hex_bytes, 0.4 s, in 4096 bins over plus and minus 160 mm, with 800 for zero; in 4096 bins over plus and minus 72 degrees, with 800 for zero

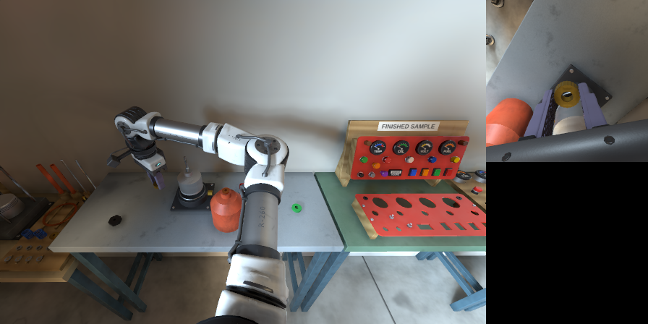R -286 457 459, 1 100 0, -78 1 62, 31. Base. Camera 1477, 0 63 78, 100 0 0

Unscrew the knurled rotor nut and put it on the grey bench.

A7180EBDD8077FF9CDD37800800800
